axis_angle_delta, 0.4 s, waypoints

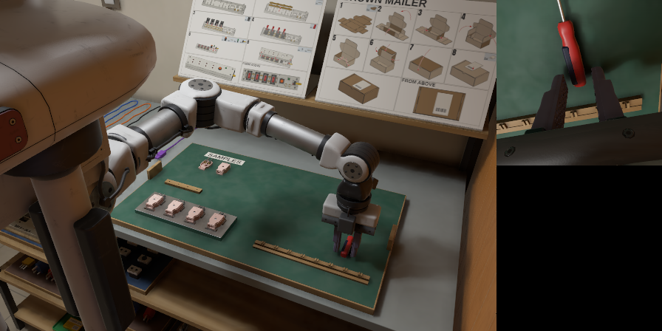R 597 -370 841, 0 0 -100, 0 -100 0, 28. Base. Camera -130 -481 1505, 76 37 -54, 43 -90 0

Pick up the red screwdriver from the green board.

position: 0.0 0.1 -0.9
base: 0.0 0.0 0.0
